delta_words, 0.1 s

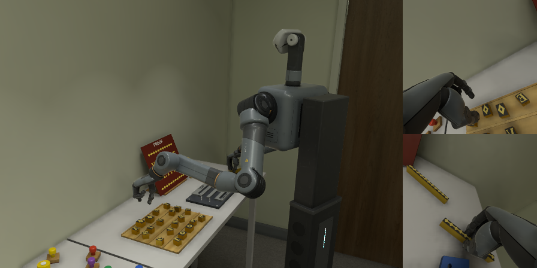R 203 789 2052, -1 100 1, -57 -1 82, 7, tips 17 34 123, 24 58 124, 6 58 124, -13 41 59. L -228 681 1398, -2 100 2, 98 3 -22, 16, tips 17 -23 124, 26 -69 125, 6 -44 75, -13 -40 67. Base. Camera 1613, 1 27 96, 100 -2 0

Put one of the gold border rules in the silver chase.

R up 16 near 1 tipaway 0 close 7t501514495i499493497m500493496r500501498 Lt500500500i501500500m500501500r500500500 B500500500
